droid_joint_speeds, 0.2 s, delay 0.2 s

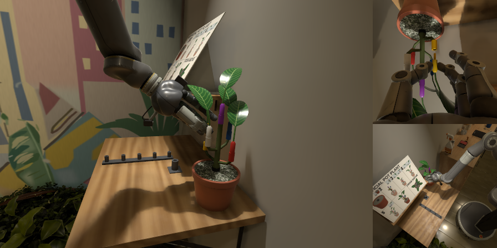R joints -11 54 34 106 -147 57 33, 695 355 223, 80 11 -59, -9 99 7, 5, tips 0 -15 175, 30 43 187, 0 13 178, -30 44 188. Torso joints 860. Camera 639 -162 368, 0 96 -26, 100 1 5

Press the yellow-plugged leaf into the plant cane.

[-0.04, 0.01, -0.03, -0.05, 0.12, -0.02, -0.12, 1.00, 0.000, 0.000, 0.000, 0.000, 0.000, 0.000, 0.000, 0.000, 0.000, 0.000, 0.000, 0.000, 0.000]
